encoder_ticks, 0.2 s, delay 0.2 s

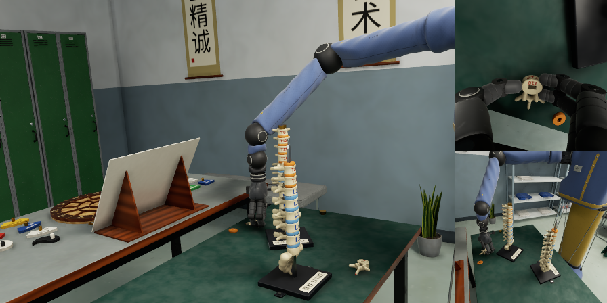R joints 86 28 -127 78 -50 3 47, 831 -251 10, 1 1 -100, -9 100 1, 28, tips 0 -27 158, 15 23 160, -15 24 160. Torso joints 794. Base. Camera 304 1236 596, 39 -90 -18, -92 -38 -7
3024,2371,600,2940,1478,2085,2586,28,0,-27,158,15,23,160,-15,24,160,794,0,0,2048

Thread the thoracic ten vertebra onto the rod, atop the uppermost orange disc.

3024,2372,600,2940,1478,2085,2586,12,0,-22,156,15,18,158,-15,19,158,794,0,0,2048
